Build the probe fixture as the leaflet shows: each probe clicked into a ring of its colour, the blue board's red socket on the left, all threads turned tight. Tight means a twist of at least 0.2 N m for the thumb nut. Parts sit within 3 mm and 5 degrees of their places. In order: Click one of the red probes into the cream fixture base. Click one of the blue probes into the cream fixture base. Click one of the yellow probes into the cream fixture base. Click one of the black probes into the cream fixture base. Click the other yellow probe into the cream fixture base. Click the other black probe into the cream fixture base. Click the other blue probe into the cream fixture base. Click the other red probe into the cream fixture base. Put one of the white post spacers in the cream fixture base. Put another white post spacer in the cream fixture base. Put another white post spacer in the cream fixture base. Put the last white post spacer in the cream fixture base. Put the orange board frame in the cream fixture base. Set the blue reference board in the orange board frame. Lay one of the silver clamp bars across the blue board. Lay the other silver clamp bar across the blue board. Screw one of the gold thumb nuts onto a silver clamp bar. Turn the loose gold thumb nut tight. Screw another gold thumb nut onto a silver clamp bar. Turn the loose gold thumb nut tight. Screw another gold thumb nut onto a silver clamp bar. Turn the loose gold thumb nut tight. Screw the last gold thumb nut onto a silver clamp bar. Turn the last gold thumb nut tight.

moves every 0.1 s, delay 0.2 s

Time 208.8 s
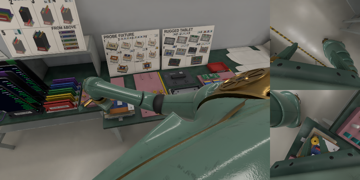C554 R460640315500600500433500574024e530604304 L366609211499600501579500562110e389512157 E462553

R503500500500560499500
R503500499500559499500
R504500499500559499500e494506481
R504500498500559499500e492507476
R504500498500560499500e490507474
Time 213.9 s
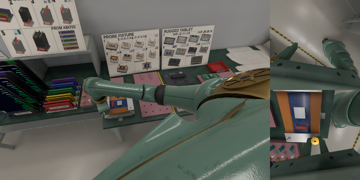C554 R461641315500600501528501404024e532598314 L366609211499600501579500562110e388512157 E462553

R501500499500562500500e499504494
R501500500500562500500
R501500500500563500500
R501500500500563500500e499504494
R501500500500563500500
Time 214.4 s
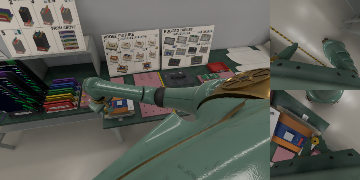C554 R461641315500600500427500432024e531600312 L366609211499600501579500562110e388512157 E462553

R501500500500563500500e499505492
R501500500500563500500
R502500500500562500500
R502500500501562500500e499505492
R502500500501563500500
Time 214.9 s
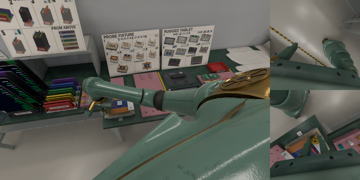C554 R460641315500600500407500536024e531602309 L366609211499600501579500562110e389512157 E462553

R502500500500563500500e498506489
R503500500500562500500
R503500500500562500500
R503500499500562500500e497506487
R503500499500562500500
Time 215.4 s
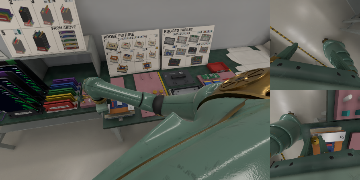C554 R460641315500600500493500600024e530604304 L366609211499600501579500562110e389512157 E462553

R503500499500563499500
R503500498500563499500e493507480
R503500498500563500500
R503500498499562500500
R503501498499562500500
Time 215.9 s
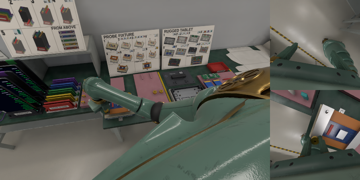C554 R460641315500600501587500550024e526608294 L366609211499600500579500562110e389512156 E462553

R503501497499559500500
R503501497499544500500
R502501497499526499510
R502501497500511499500
R501499499500504500500
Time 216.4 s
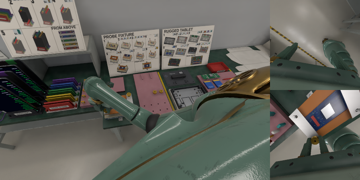C554 R461641315500600500594500467034e521609283 L366609211499600501579500562110e389512157 E462553

hold
hold
hold
hold
R500499500500475500500
R500499501500450500500e513498526
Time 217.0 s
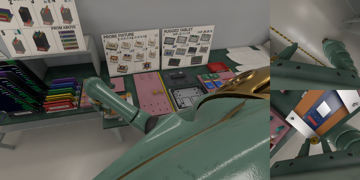C554 R461641315500600500593500463034e520609282 L365609211499600501579500562110e388512157 E462553

R501500502500438500500
R501500501499437500500
R500500500499437500500
R500499500500438500500
R501499500500438500500
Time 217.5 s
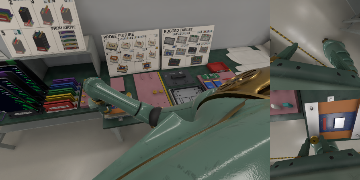C554 R460641315500600500586499551034e526607296 L365609211499600501579500562110e388512157 E462553

R501499500499438500500
R500500500499439500500e504494513
R500500500499438500500
R500499500500437500500
R500499500500437500500e503496509
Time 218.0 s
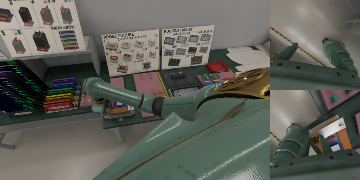C554 R461641315500600500493500600034e530604304 L365609211499600501579500562110e388512157 E462553

R500499500500438500500
R500500500500438500500
R501500501500437500500e502496507
R501499500500437500500
R500499500500437500500
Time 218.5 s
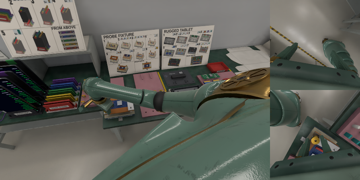C554 R461641315500600501407500537034e531601309 L366609211499600501579500562110e388512157 E462553

R500500500500438500500e501497505
R500500500500438500500
R500500499499438500500
R500499500500438500500e501497505
R501499500500438500500
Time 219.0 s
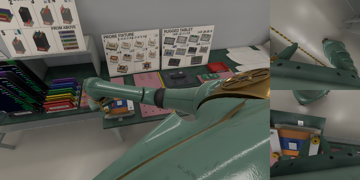C554 R461641315500600501427500432034e531599313 L366609211499600501579500562110e388512157 E462553

R500499500500437500500e501498503
R500499501500441500500
R500500500500456500500
R501500500500474500466
R500500499500489500500
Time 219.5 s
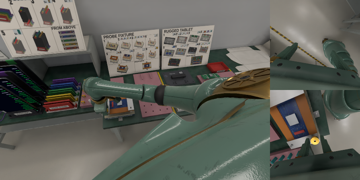C554 R461641315500600501525500403034e532598315 L365609211499600501579500562110e388512157 E462553

R500499499
hold
R500499499500500500500
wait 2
R500499499499525500500e499503496
R500500499499550500500
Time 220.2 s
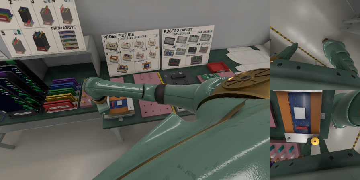C554 R461641315500600501540501408024e532598315 L365609211499600501579500562110e388512156 E462553

R500500499500561500500
R500500499500562500500e499503495
R500500500500563500500
R500500500500563500500e499505493
R500500500500562500500
